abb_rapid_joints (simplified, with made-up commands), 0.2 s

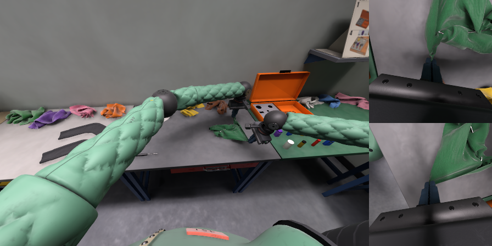R joints 86 85 -107 132 68 -64 -39, 548 -436 864, 21 7 -98, 98 -1 21, 2. L joints 80 -18 -94 52 83 -83 -110, 775 -420 864, 0 0 -100, 1 100 0, 2. Torso joints 679. Base. Head -5 44. Camera 144 -17 1442, 71 -6 -70, -9 -100 -1
T_ROB_R: MoveAbsJ [86.2,85.0,-106.9,131.6,68.0,-64.4,-38.9], v10, fine, tool0;
T_ROB_R: g_MoveTo 1.6;
T_ROB_L: MoveAbsJ [80.3,-17.7,-93.9,52.1,83.1,-82.9,-109.8], v10, fine, tool0;
T_ROB_L: g_MoveTo 1.9;
Set_torso [679.2];
Set_base [0.0,0.0,0.0];
Set_head [-5.0,43.9];

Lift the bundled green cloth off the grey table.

T_ROB_R: MoveAbsJ [85.7,85.1,-107.0,130.7,67.7,-64.7,-39.8], v60, fine, tool0;
T_ROB_R: g_MoveTo 0.0;
T_ROB_L: MoveAbsJ [79.7,-19.1,-94.1,50.1,82.7,-82.5,-110.4], v80, fine, tool0;
T_ROB_L: g_MoveTo 0.2;
